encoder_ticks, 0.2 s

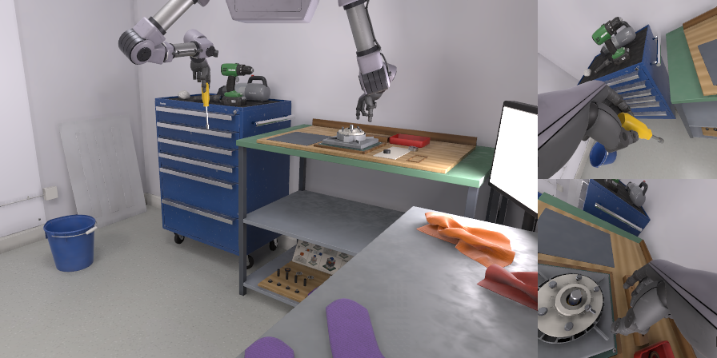R joints 2 20 99 39 -68 -32, 475 -322 974, 0 0 -100, 84 55 0, 45, tips 15 9 126, 24 87 128, 5 51 108, -11 40 66, -27 38 59. L joints -36 40 139 7 -67 44, 321 361 1088, 0 0 -100, -98 -17 0, 20, tips 15 -28 124, 22 -63 125, 5 -62 125, -12 -43 56, -28 -40 50. Torso joints 663. Base. Camera -1446 -301 1243, 94 20 -29, 21 -98 1
2067,2271,3175,2488,1270,1684,45,15,9,126,24,87,128,5,51,108,-11,40,66,-27,38,59,1643,2507,3633,2132,1285,2544,20,15,-28,124,22,-63,125,5,-62,125,-12,-43,56,-28,-40,50,663,0,0,2048

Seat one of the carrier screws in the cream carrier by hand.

2068,2271,3175,2488,1270,1684,71,16,-12,123,26,105,125,5,45,78,-11,40,66,-27,38,59,1643,2508,3633,2132,1285,2544,6,20,-66,107,20,-41,116,5,-46,117,-12,-43,56,-28,-40,50,663,0,0,2048
